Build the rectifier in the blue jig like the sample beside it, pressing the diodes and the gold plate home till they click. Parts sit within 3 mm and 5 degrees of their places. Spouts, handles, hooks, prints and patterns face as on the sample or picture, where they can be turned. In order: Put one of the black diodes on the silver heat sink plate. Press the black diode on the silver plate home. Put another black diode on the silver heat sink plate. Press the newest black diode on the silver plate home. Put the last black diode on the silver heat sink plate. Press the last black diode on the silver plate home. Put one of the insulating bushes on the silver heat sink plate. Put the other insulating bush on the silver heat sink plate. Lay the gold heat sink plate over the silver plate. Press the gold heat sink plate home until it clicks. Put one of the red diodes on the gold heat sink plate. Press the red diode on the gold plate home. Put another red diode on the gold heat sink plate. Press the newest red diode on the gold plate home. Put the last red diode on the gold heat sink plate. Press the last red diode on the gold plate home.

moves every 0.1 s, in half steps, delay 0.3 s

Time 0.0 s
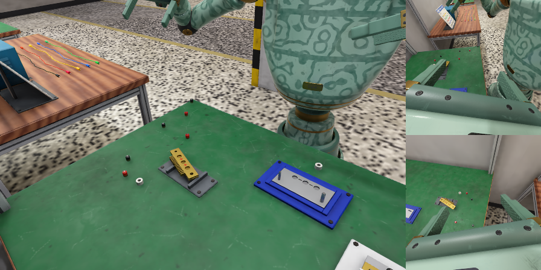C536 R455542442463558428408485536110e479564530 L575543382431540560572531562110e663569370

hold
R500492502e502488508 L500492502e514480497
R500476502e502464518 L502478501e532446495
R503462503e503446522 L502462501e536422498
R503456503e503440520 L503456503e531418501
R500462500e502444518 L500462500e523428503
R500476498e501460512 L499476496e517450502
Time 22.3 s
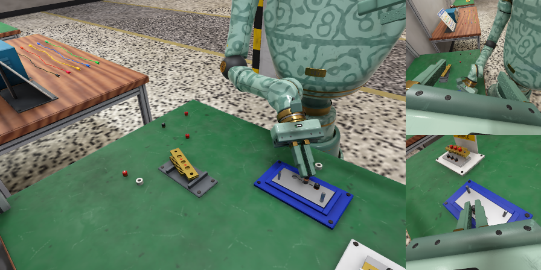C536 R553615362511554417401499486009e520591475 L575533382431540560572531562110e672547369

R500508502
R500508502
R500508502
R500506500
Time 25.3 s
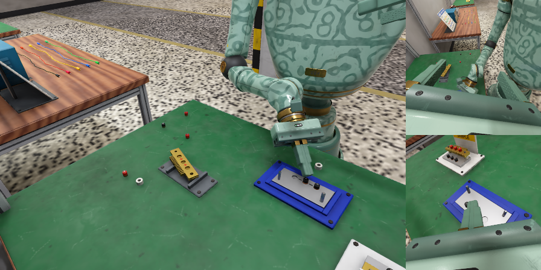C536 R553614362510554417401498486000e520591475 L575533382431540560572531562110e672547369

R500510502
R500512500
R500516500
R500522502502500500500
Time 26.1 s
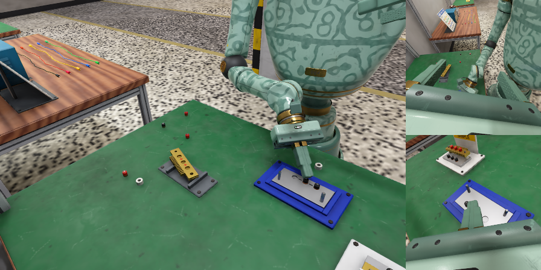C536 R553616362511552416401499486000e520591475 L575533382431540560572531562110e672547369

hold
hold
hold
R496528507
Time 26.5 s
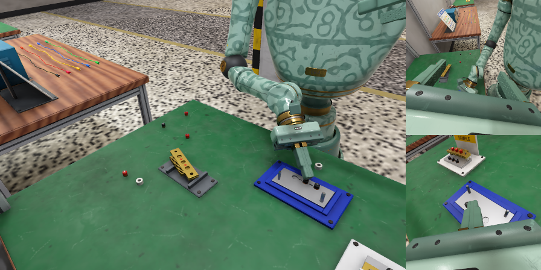C536 R554616361511550414401499486000e520591476 L575533383431540560572531562110e672547369

R494518510
R489500513
R478484522509502502533e489500513
R452482540505506503500e480500536
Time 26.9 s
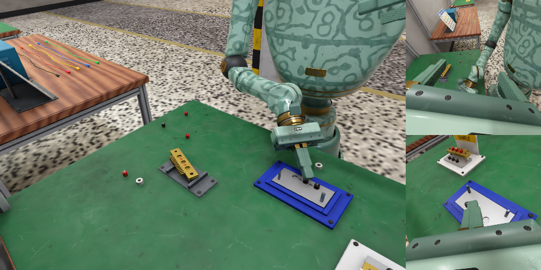C536 R554616361511551414401499486000e520591475 L575533382431540560572531562110e672547369

R434486552502510500500e472500556
R420496562502520500500
R411500568502530500500
R406498571502532500500
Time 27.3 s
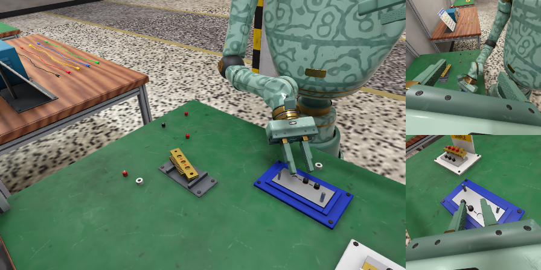C536 R548614366509554416401498488033e517592479 L575533382431540560572531562110e672547369

R404498574502534500500e502494578
R404500572502534501500e509492574
R404502572502534501500e506490570
R404502572502534500500e505486567
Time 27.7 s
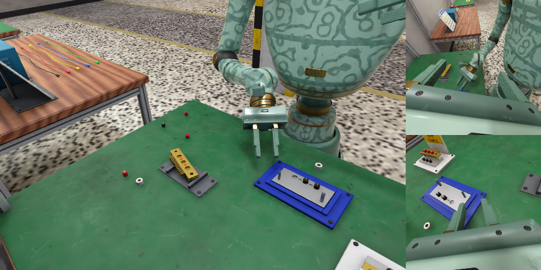C536 R530613380494555417400500506033e513591496 L575533382431540560572531562110e672547369

R402500574502536500500
R402500574502536500500
R404500574502534500500
R404500574502534501500e509484547
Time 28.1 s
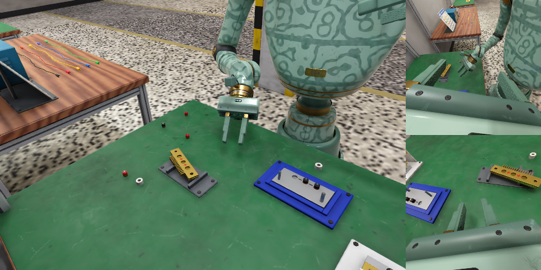C536 R509613396475556421405500531033e513589511 L575533382431540560572531562110e672547369

R402500574502536501500e514486542
R404502574502536500500e508486535
R406502573502534500500e505486530
R411502568502532500500e505488523
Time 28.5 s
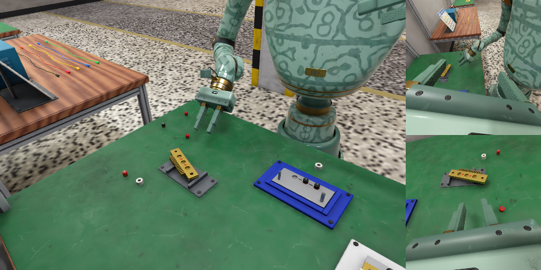C536 R488613412456558431416500553033e514584523 L575533382431540560572531562110e672547369

R420502562502528500500e506492517
R436504552502524501500e505494511
R452504540502518501500e503498505
R467506526500512500500e504500501
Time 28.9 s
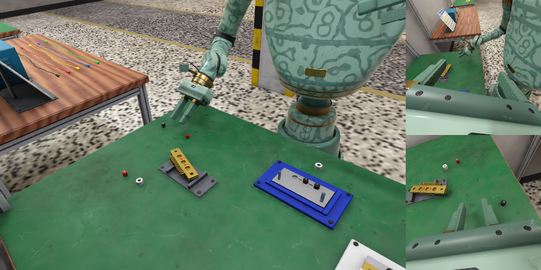C536 R468613428441559444431500572033e514581530 L575533382431540560572531562110e672547369

R483508514500508500500e504502499
R493504506
hold
hold
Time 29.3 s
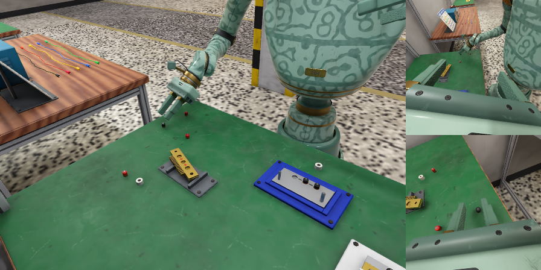C536 R457615436435559453441500581033e515580532 L575533382431540560572531562110e672547369

R500500500
R500502500
R500506500
R498512499
R497520497
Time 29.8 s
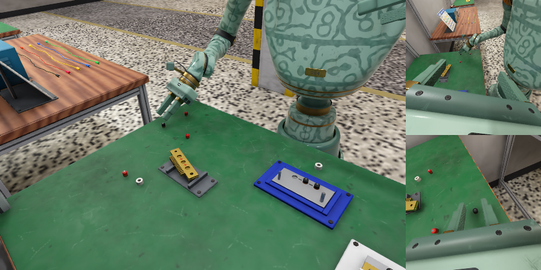C536 R456615437434559454443499582033e515580532 L575533382431540560572531562110e672547369

R499524496
R500522498
R500516500
R500510500
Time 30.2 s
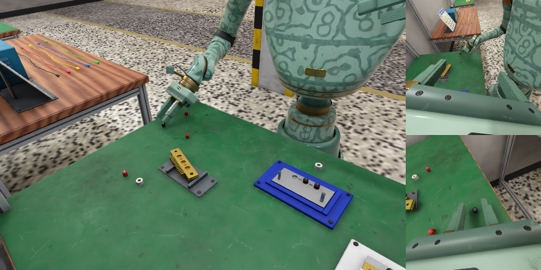C536 R456619436434559454443499582033e515581531 L575533382431540560572531562110e672547369

R500504500
hold
R500500502500500500467
hold
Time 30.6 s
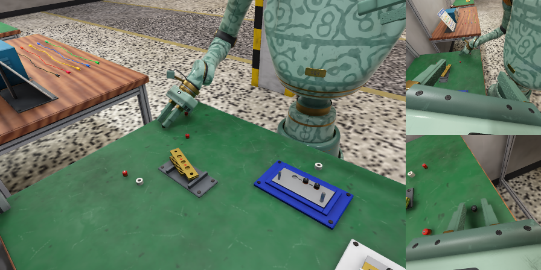C536 R456622436434559454443499582033e515581530 L575533382431540560572531562110e672547369

R500500500
hold
hold
hold
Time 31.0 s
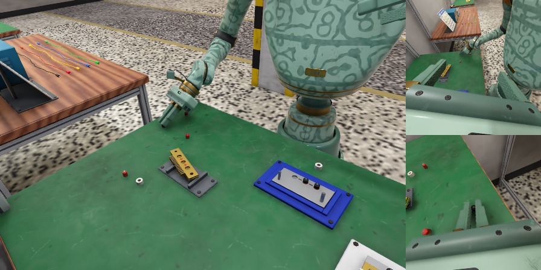C536 R456622436434559454443499582010e516581530 L575533382431540560572531562110e672547369

R500492500
R502484500
R505470497
R514460490
R531458476500496500500
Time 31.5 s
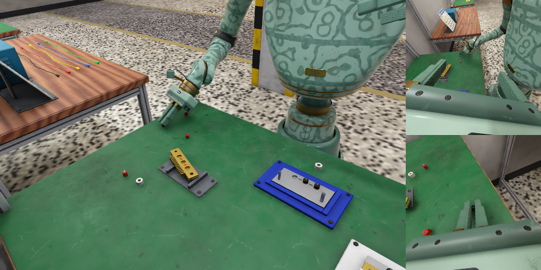C536 R456621436434559454443499582009e515581530 L575533382431540560572531562110e672547369

R551462461500490500500e511516479
R571474444500480500500e513516476
R585486435500472500500
R593492431500468500500
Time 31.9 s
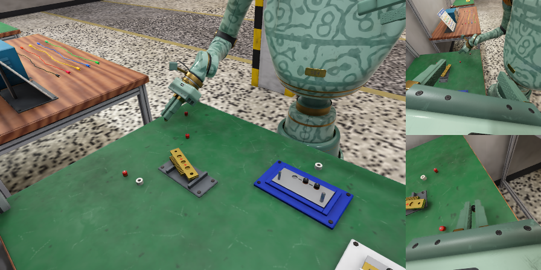C536 R463612431435559452440499580009e516583528 L575533382431540560572531562110e672547369

R594496429500468498500
R594498429500466498500e500516463
R596500428500466500500
R598502428500466500500
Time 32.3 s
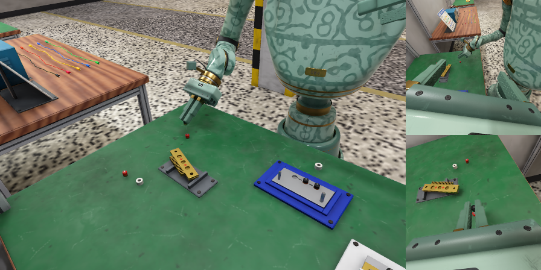C536 R480610418445559441426498567009e517585524 L575533382431540560572531562110e672547369

R596502428500466498500
R597500430500464498500e498514447
R597500430500464498500
R596500428500466498500
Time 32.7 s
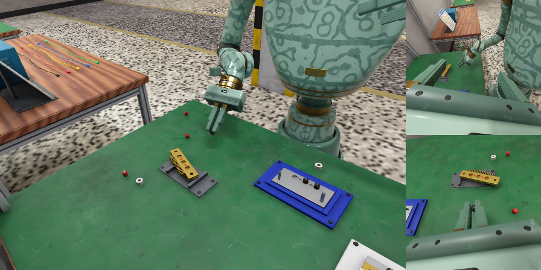C536 R500610402461560430412498547009e517589514 L575533382431540560572531562110e672547369

R596502428500466500500
R595502430500466500500e504506431
R592504435500468498500e507502433
R583506441500470498500e504500437
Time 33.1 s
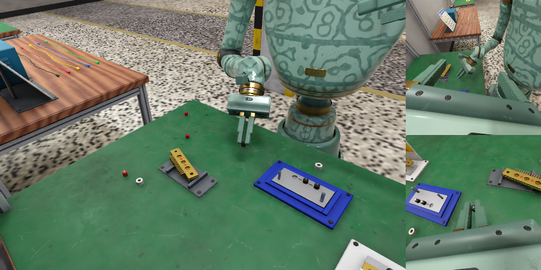C536 R521610386480560422403498524009e517592501 L575533382431540560572531562110e672547369

R570508449500474498500
R554514460500480498500
R541518472500484500500
R525516484500490500500
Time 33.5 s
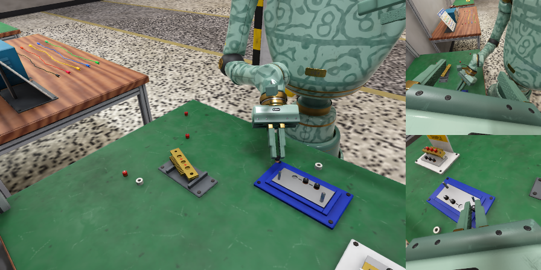C536 R540611373498560420400498501009e519593486 L575533382431540560572531562110e672547369

R514512490500494498500
hold
hold
R500500500
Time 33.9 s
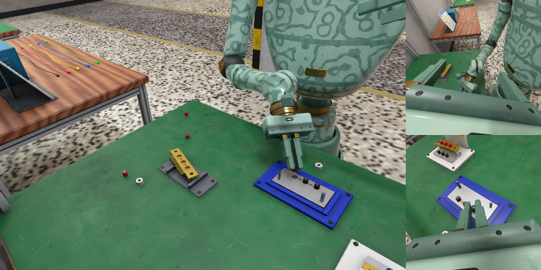C536 R548614367506560420400498491009e518592478 L575533382431540560572531562110e672547369

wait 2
R500504502
R500510502
R500510502
R500508502
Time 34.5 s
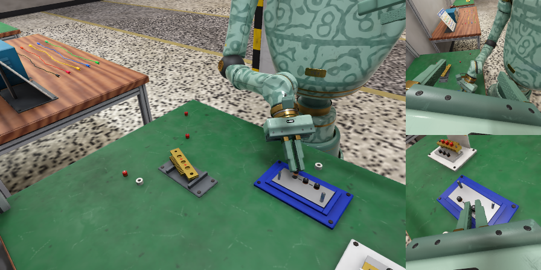C536 R548615366507559420401499490009e518591478 L575533382431540560572531562110e672547369

R500506502
R500506500
R500506500
R500506500
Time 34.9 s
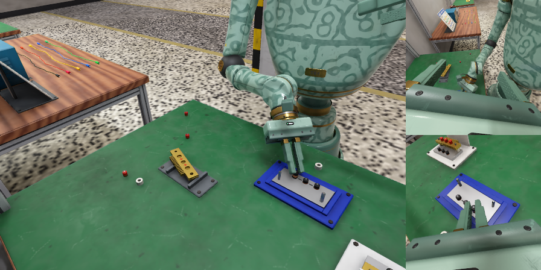C536 R548617367507559420401499490009e518592478 L575533382431540560572531562110e672547369

hold
hold
R500500502502500500511
hold
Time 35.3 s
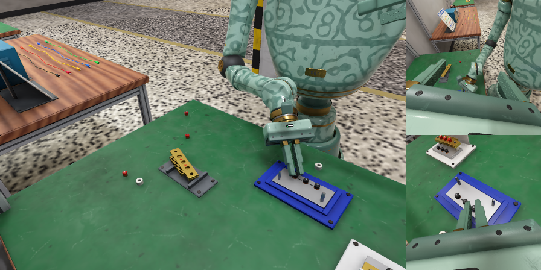C536 R548618366507559420401499490009e518592478 L575533382431540560572531562110e672547369

hold
hold
hold
R500492500
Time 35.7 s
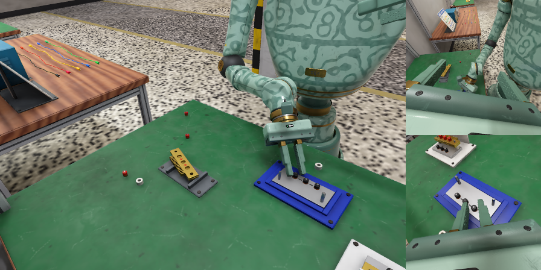C536 R548618367507560420401499490020e518592478 L575533382431540560572531562110e672547369

R500486500
R500482500
R500482502500500500480
R500486502
hold
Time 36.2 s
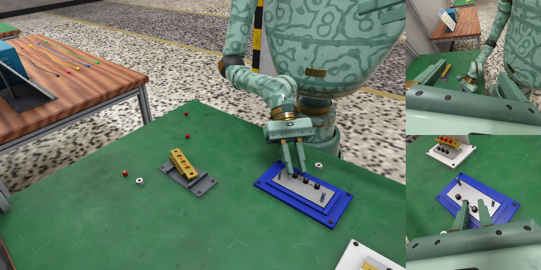C536 R548617367507560420401499490020e518591478 L575533382431540560572531562110e672547369

hold
R500502500
R500506500
R500510502
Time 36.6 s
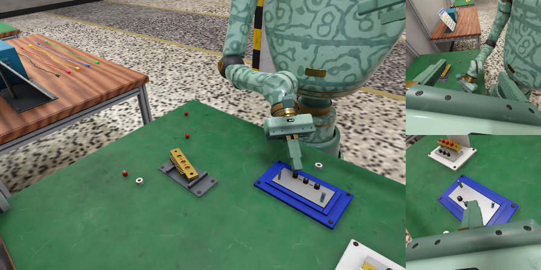C536 R548614367507560420401499490000e518591478 L575533382431540560572531562110e672547369

R500514502e506502507
R500516502
R499524502
R498530500502500501500
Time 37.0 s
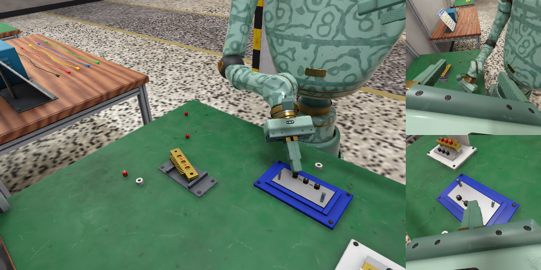C536 R548616367507560420401499490000e518591478 L575533382431540560572531562110e672547369

R497536503
R497540505
hold
hold
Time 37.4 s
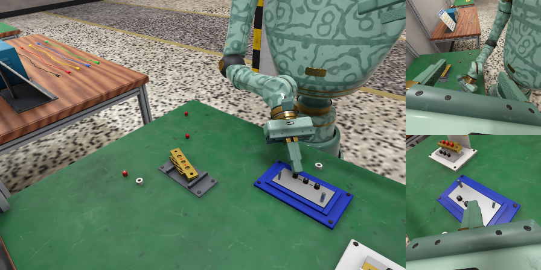C536 R549616366508557418401499490000e518591478 L575533383431540560572531562110e672547369

R496542507
R497542505
R496544507
hold
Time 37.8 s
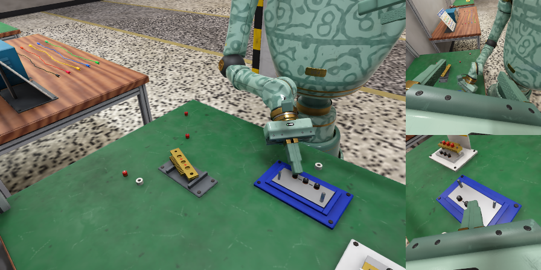C536 R549616366508556418401499490000e518592479 L575533382431540560572531562110e672547369

R496546507
hold
hold
R496536507
R497524507
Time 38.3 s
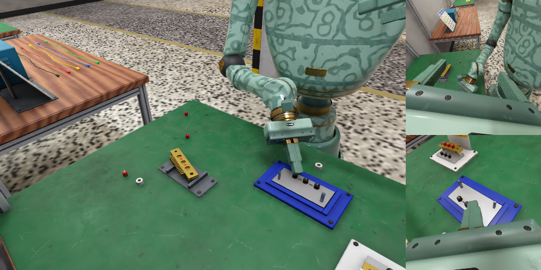C536 R549616366508555417401499490000e518592479 L575533383431540560572531562110e672547369

R503504512
R517484521509496502538
R547478542504488501500e511504520
R570484553500482500500e514506532
R571500549498482499500e509504531
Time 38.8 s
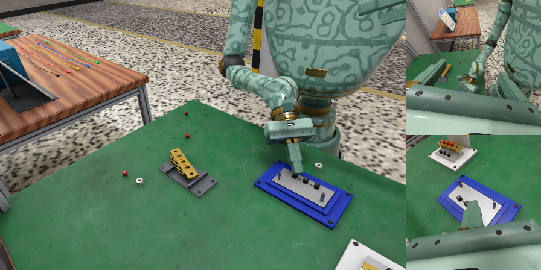C536 R549616366507558419401498490000e518592478 L575533382431540560572531562110e672547369

R556512538498484499500e502502524
R537514526500488498500e498500517
R520512516500492500500
R510508508
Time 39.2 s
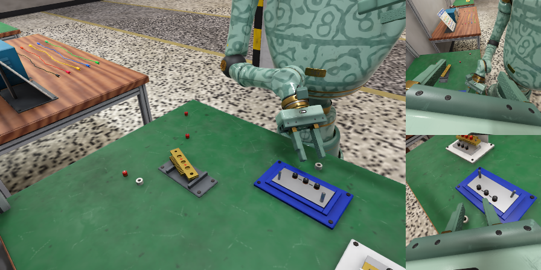C536 R561614376516558420402498479038e520593484 L575533382431540560572531562110e672547369

hold
hold
hold
R500506498
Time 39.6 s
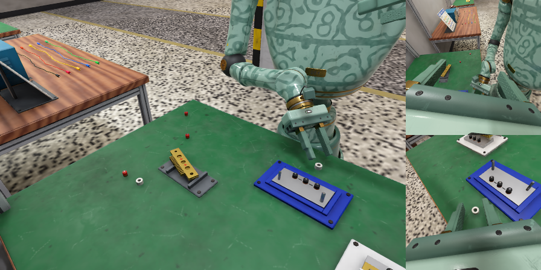C536 R567616380521558421404498473038e520593486 L575533382431540560572531562110e672547369

R501512496
R501518496
R501522498
R501522498
R500516498500500498500
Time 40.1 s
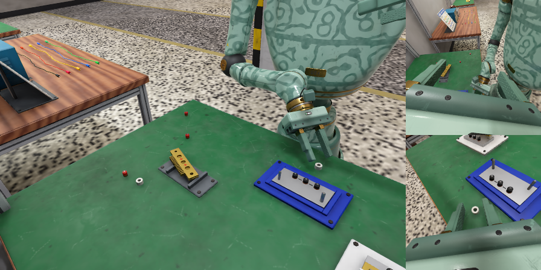C536 R567618379521558421404498473038e520593486 L575533382431540560572531562110e672547369

R500510500
hold
R500502502
R500502502500500500475
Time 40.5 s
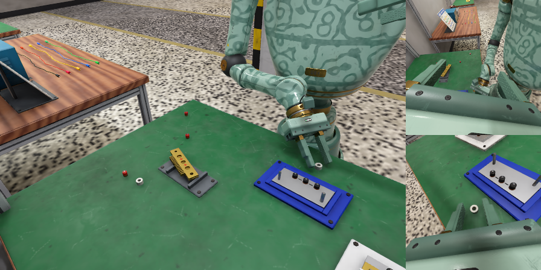C536 R567622378521557421404499473038e520593486 L575533382431540560572531562110e672547369

hold
R500500500
hold
hold
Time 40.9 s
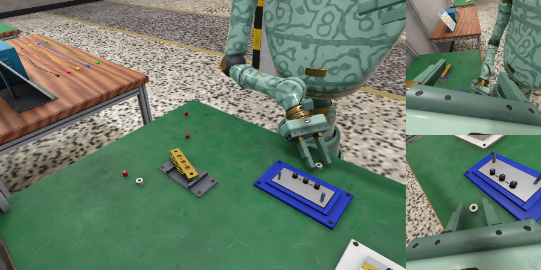C536 R567623379522557421404499473023e520593486 L575533382431540560572531562110e672547369

R500498500500500500496
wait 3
R500492500
R499480496
R496466484500502500500
R491454471e508500473
